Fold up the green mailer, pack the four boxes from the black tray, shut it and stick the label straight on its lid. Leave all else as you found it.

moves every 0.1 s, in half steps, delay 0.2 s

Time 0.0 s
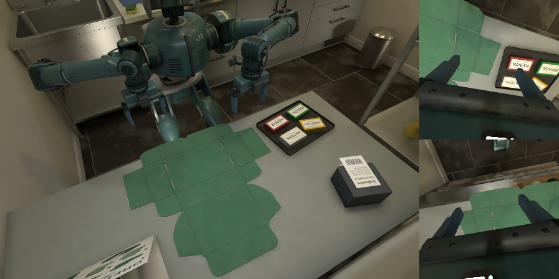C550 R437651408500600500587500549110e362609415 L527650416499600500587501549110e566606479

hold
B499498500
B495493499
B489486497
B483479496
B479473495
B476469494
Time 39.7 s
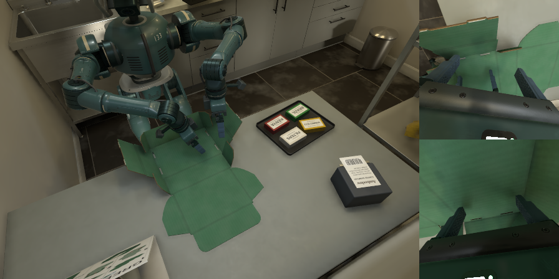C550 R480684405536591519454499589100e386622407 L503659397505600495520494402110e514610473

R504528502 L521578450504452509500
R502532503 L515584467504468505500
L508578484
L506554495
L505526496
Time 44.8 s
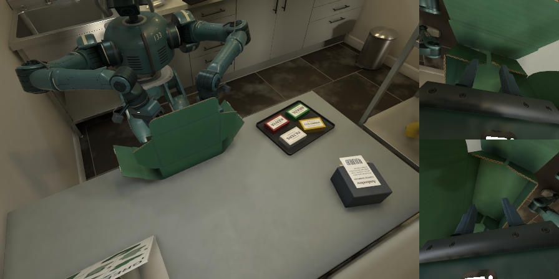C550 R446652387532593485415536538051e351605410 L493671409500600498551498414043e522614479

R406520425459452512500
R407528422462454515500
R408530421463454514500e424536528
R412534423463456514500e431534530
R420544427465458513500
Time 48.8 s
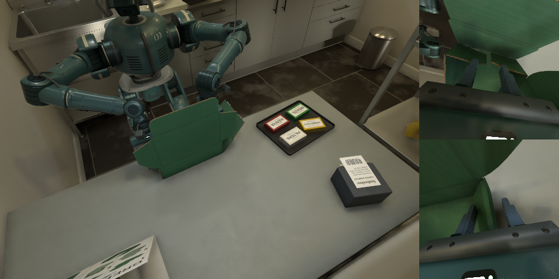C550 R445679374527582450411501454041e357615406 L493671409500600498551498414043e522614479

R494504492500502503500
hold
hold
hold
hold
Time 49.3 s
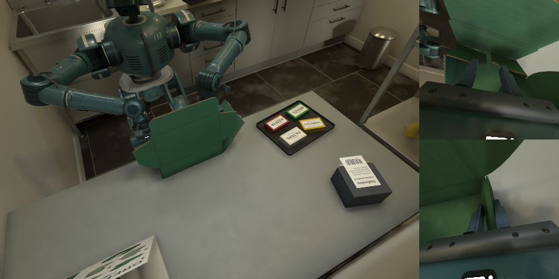C550 R446679374528582451411503454019e357615406 L493671409500600498551498414043e522614479

hold
hold
hold
hold
L510486503499510498507
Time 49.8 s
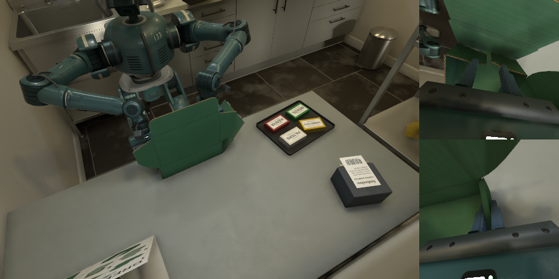C550 R445678374526582450411501454009e357615406 L493671409500600498551498414043e522614479

L517442507495522496500
L525424511483540493500
L532438517475556489500
L537458518472564488500
L537466518472564488500
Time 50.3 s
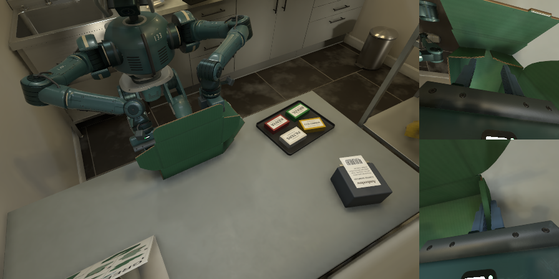C550 R445678373526582449411500454009e357615406 L498659412503599486526486405050e527609487

L540470518473564487500
L544474517474564481500
L552484514478562476500
L561494513481560470500e527514562
L571504510483558463500e523514560
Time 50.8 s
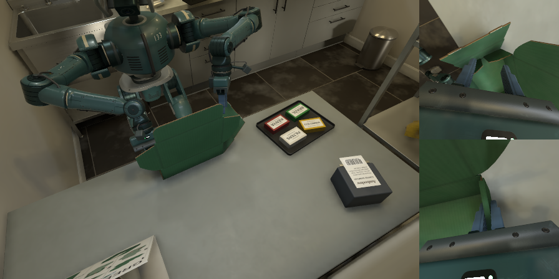C550 R445678373526582449411500454009e357615406 L507651416502593463473465410050e538611505

L580510509484556457500
L583520506486554456500
L578534503487550458500
L555566495489536468500
L529592489494522482500
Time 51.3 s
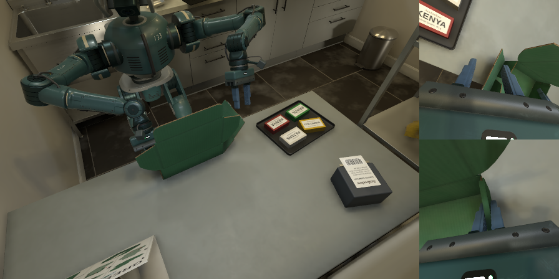C550 R445678373526582449411500454009e357615406 L527654419511584447422474443050e544617520

L510570490
hold
L500500497499500498500
L500500500
hold
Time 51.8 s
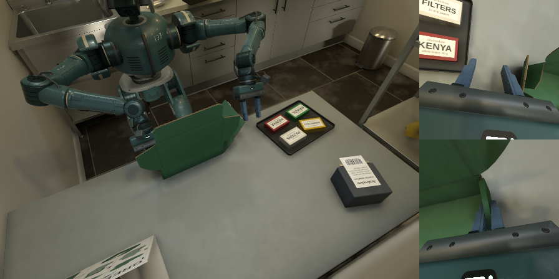C550 R445678373526582449411500454009e357615406 L533667417513581443412482455050e545623521

L496500498
L474498484498500504500
L449496473497500507500e493486470
L435496468497500510500
L434492466495500511500
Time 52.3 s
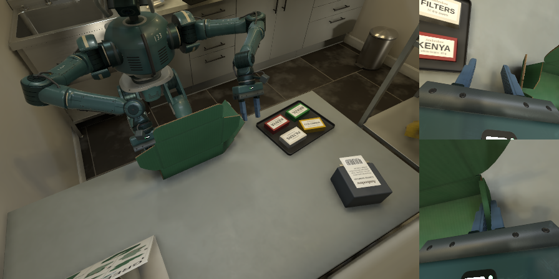C550 R445678373526582449411500454009e357615406 L528667414511580441413480456050e544622518

L430490464492500516500
L429486463490500520500
L435488468493500515500
L446494473497500507500
L455502478
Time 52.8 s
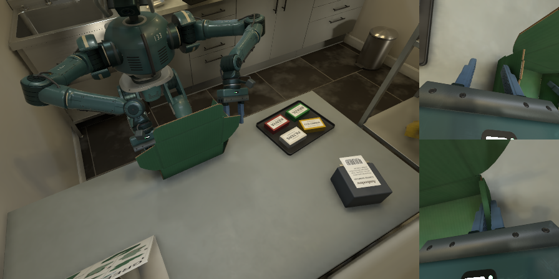C550 R445678373526582449411500454009e357615406 L511664406502577437416467457050e541621508

L462508481502500499500
L464512481504500492500e480488458
L464516481508502484500e475478454
L468522483509502479500e470484448
L471530487511502477500e468490449
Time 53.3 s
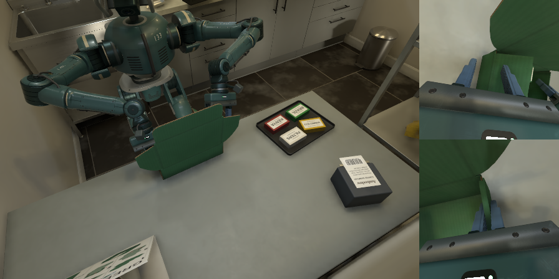C550 R445678373526582449411500454009e357615406 L501665401504578438416470456049e537619497

L480534490512502479500
L488538494512500479500
L497542500512500479500
L501552502515502479500
L509558506512502486500
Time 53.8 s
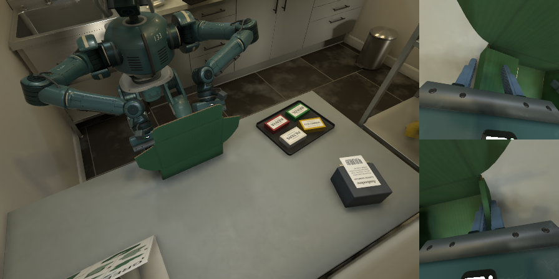C550 R445678373526582449411500454009e357615406 L496670398520580444412490454049e530616487

L519548506507500493500
L516524506
L507516503
hold
hold
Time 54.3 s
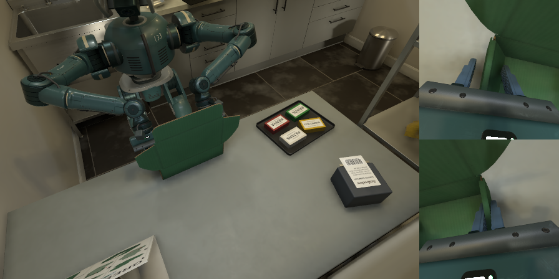C550 R445678373526582449411500455009e357615406 L498679399525582448411499455050e529619485

hold
L502502499502500499460
L502502499500500500460
L502502499500500500460
L503500500500498500463
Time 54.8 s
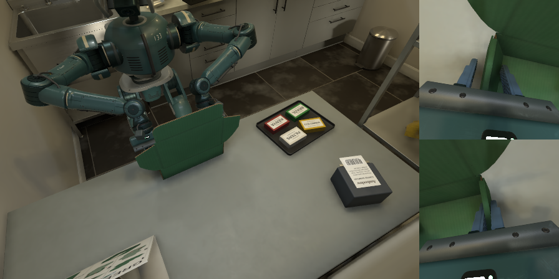C550 R445678373526582449411500454009e357615406 L498680399525582449411499455037e529619485

hold
hold
hold
hold
hold
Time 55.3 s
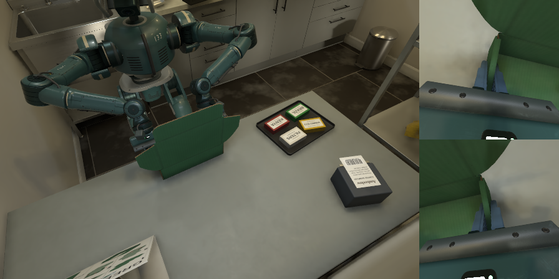C550 R445678373526582449411500454009e357615406 L499680400526582449411500454008e529619485

hold
R514504485503500500508e519496499 L515496479500502500508
R531500468 L532496465
R542498460 L541496458
R541496461 L541498461
R541498461 L542498460
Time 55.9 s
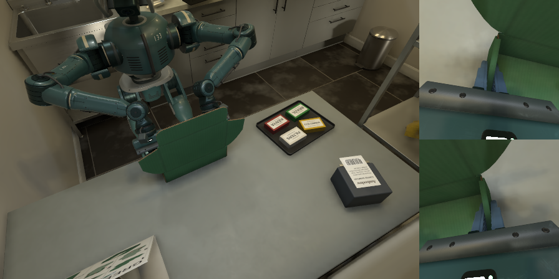C550 R451678368526582450411500455009e363615405 L504680394526583450411500455009e529620484

R542502462 L542502460
R542504462498500501500 L542506460
R539508465 L538508463
R525516477500500500500 L525516477
R510526490 L510526490
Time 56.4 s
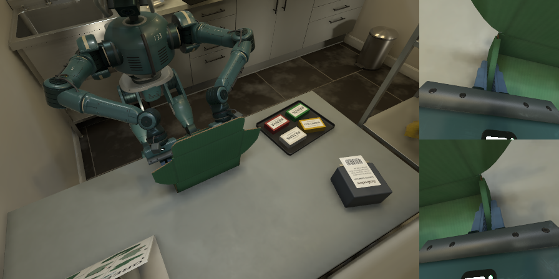C550 R462678358526582449411500455009e375618405 L515680384525582449411500455009e527623481

R502528499 L500528497
hold
hold
hold
hold
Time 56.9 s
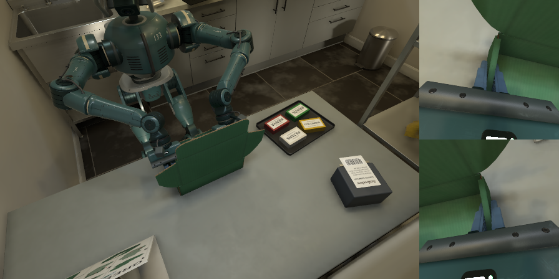C550 R463680357526582449411500455010e377620405 L516681383526582448411500455009e526624481

hold
hold
R502520499 L502534496
R502520496 L504542492e495512494
L504542492501500502508e495510494
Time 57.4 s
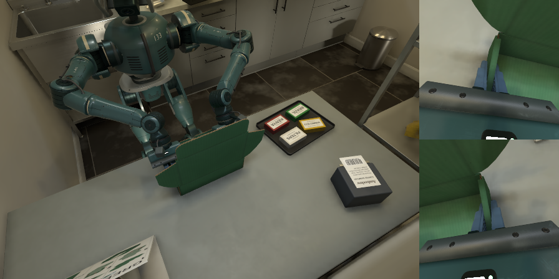C550 R463680357526582449411500455009e377620405 L516681383526582449411500455009e526624481

R502522496 L505538494500500500520
R502532496 L508528497503500490500
R504540495501500502508 L514516499506500478500
R504538495 L517514500509500471500
R501534494501500502520 L516516498509500471500
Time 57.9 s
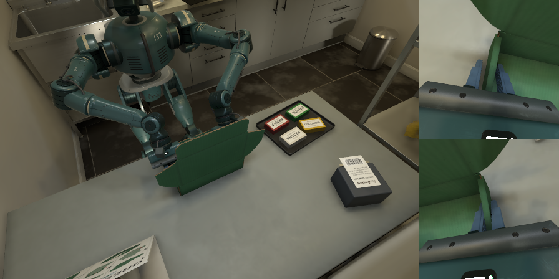C550 R463681357526582449411500455010e378620405 L517682383529583453411507456029e524623478

R497522492494500509500 L512526496
R493510490487500519500 L510536493499500491500
R490506490481500526500e531480509 L508538494
R492508489482500523500e531482509 L509534496
R496518491489502515500e521502505 L508522497
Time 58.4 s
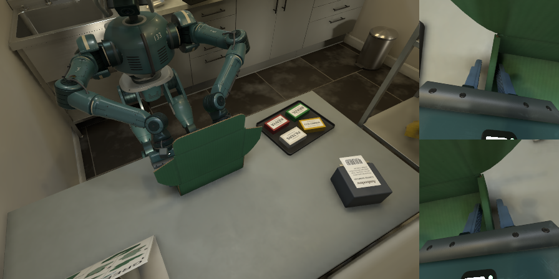C550 R461681357514582445412485455030e382619406 L518682384538582457412519458029e521622476

R499530491e511510502 L508512497496498495500
R500532493e507510500 L506510498
R501524492494502499520e502510499 L505508496495498496520
R502504496497502492500e490500497 L502500496492498503500
R504484499501502487500 L499490498491498509500
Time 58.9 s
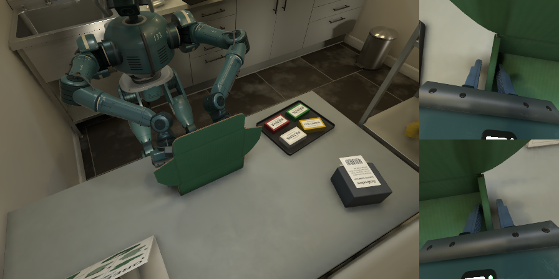C550 R461682356511582444413480455033e385618407 L518681384539582457412519457031e521622476

R503480500 L499490498493500507500
R500486500496500495500
hold
R498500497
hold
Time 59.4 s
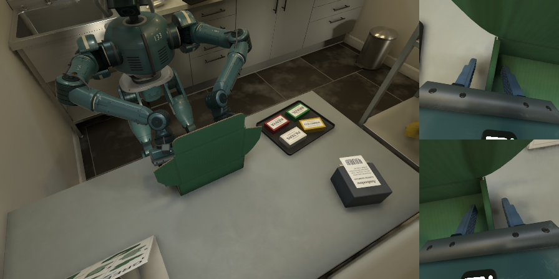C550 R462679356515582444412486455050e382617407 L518680383535582454411514456049e523621478

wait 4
R498500501 L500500503
hold
R500500503
hold
R500500500
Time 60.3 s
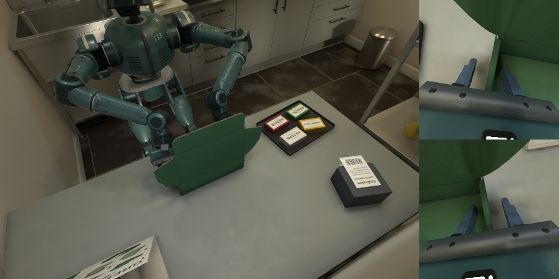C550 R461679357515582444412486455050e381616407 L518680384535581454411514456049e523621478

hold
R500486500 L498484501
R500460500 L498456501
R500436500 L500434500
R500432500 L500428500
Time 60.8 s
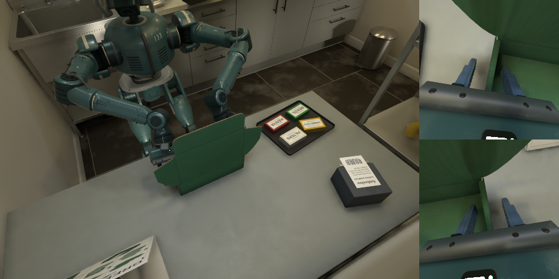C550 R461675357515581444412486455050e381615407 L518676384535581454411514456049e523619479

R483438514506500498497 L512444523507516503519
R450454543518502497500 L529474568519546506500
R426462565526502496497 L544494602530568508500
R418464571530500493500 L547498614533576508500
R417466570530500493497 L549500615535576504500
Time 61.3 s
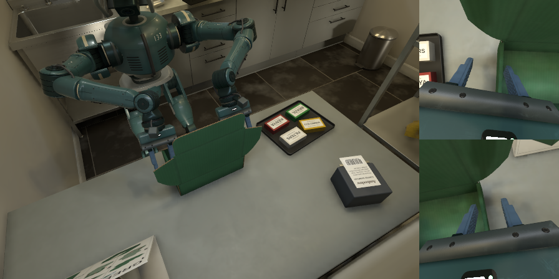C550 R450659366517588455411494454044e370608407 L524664399516589458401514491068e532615491

R418466571531500495500 L550500617536576502500
R419466573532500497500e412492519 L552500617535576497500
R418464571529500496500e416494524 L555498618534576493500
R418464571529500496500e417502525 L556498620535576490500
R417464572531500495500e419506528 L558498621535578487500
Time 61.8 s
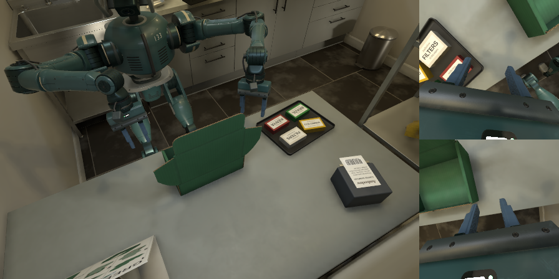C550 R431651382521595476411508454041e345605411 L536664426497598480415508552068e542618511

R435472557525500497500e438510523 L546498595529562489500
R468488528513500498500e473508510 L525500549515530494500
R493500507506500501500 L508502511506508498500
R500502500
hold
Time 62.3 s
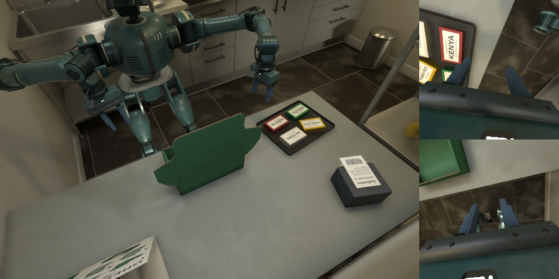C550 R418645393524597492412518456041e332607416 L544663445500600499444500583068e544617519

B504501500
B516503501
B533505502
B546507502
B550508502
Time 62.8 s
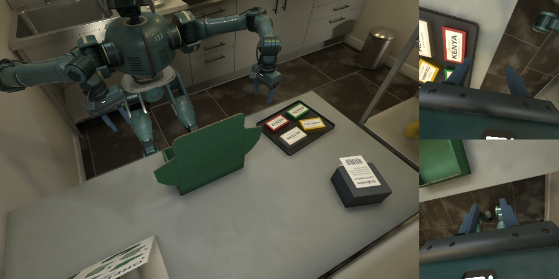C550 R423645386523597492412518456041e337607410 L550663438500600500444500583068e547617514

B545508502
B533506501
B517503501
hold
hold
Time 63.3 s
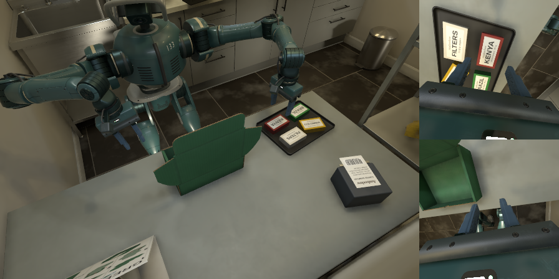C550 R435645371523597493412517456041e349607393 L561664424499600500444500583068e559617498

hold
hold
hold
hold
L498544501
L498586501500502500500
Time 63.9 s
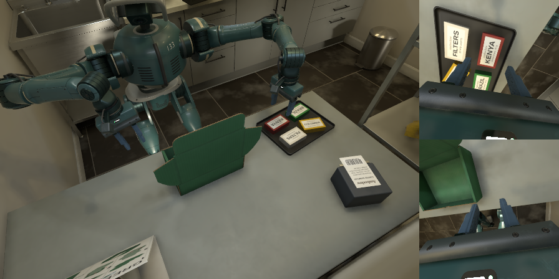C550 R434645372523597492412518456041e349607394 L560663425500600500444500583068e559617499

L498592501
L498568501
L497548500
L500536500
L502518499
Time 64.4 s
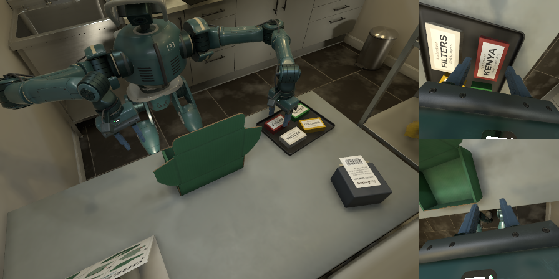C550 R434645372523597492412518456041e349607394 L560681425500600500444500583068e560624500

L500506500
hold
L500500500500500500497
hold
L500500500500500500497
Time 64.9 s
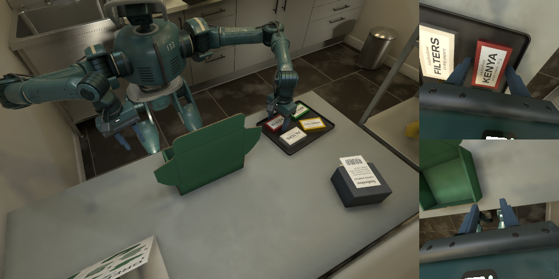C550 R434645372523597492412518456041e349607394 L560684425500600500444500583065e560625499

hold
L500500500500500500497
hold
L500500500500500500497
hold
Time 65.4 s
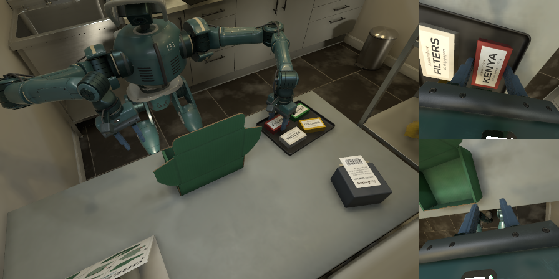C550 R434645372523597492412518456041e349607394 L560684425500600500444500583056e560625499

L500500500500500500497
hold
hold
L500500500500500500497
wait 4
L498498501
hold
hold
hold
L500482500
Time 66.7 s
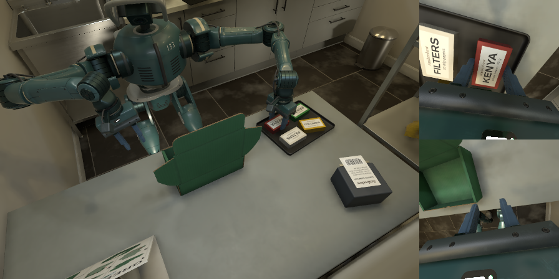C550 R434645372523597492412518456041e349607394 L560684425500600500444500583054e560625500

L500458500
L496428498
L487410492e493462490
L456416473500502500500
L421436451502504499500
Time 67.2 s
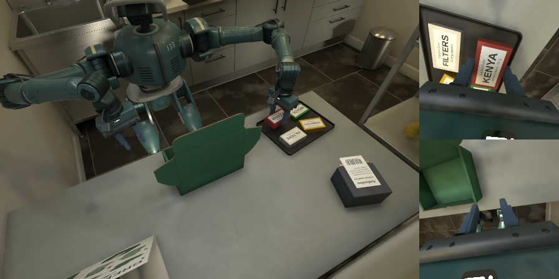C550 R434645372523597492412518456041e349607394 L559671424500600500444500583054e559620499

L396466437502504499500
L386486434500504500500
L382496432500506500500e462482416
L385496432501506502500e454482412
L384496431500506503500e447484413
